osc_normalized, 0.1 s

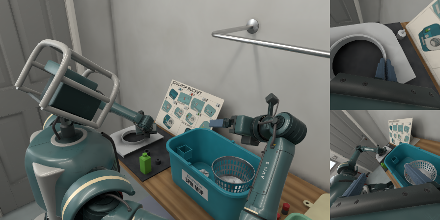R 462 -201 416, 3 89 -46, 89 -23 -39, 110. L 462 434 47, 25 63 -74, 94 -35 1, 5. Base. Camera -21 -684 810, 43 79 -45, 87 -48 -2

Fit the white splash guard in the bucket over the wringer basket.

[0.000, 0.000, 0.000, 0.000, 0.000, 0.000, -1.00, 0.001, -0.007, 0.149, 0.000, 0.000, 0.000, 1.00, 0.000, 0.000, 0.000]
